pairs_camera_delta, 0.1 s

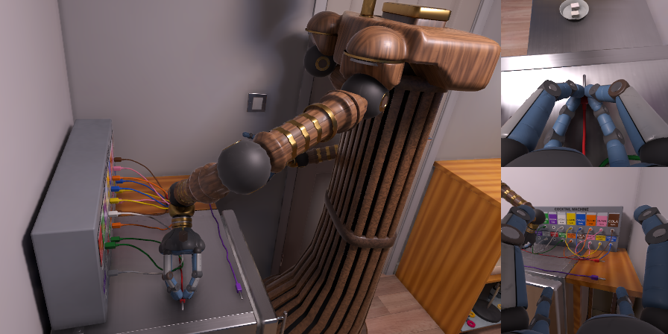R 1 -33 1509, -82 1 -57, -54 31 78, 195, tips 0 -110 179, 109 0 179, 0 109 179, -109 0 179. L -189 351 997, 6 95 -31, -54 -22 -81, 9, tips 0 12 176, 12 0 175, 5 -17 177, -16 4 178. Base. Camera 810, 10 -89 -45

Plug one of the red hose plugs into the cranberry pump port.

R: position x=+0 y=+0 z=+0 rotation rx=+0.0 ry=+0.0 rz=-0.1 thumb thumb_x=+0 thumb_y=+0 thumb_z=+0 index index_x=+0 index_y=+0 index_z=+0 middle middle_x=+0 middle_y=+0 middle_z=+0 ring ring_x=+0 ring_y=+0 ring_z=+0 | L: position x=+1 y=-15 z=-4 grip=-9 thumb thumb_x=+0 thumb_y=-2 thumb_z=-1 index index_x=-4 index_y=+0 index_z=-2 middle middle_x=-4 middle_y=+10 middle_z=-5 ring ring_x=+10 ring_y=-4 ring_z=-5 | base forward=+0 left=+0 turn_left=+0.0
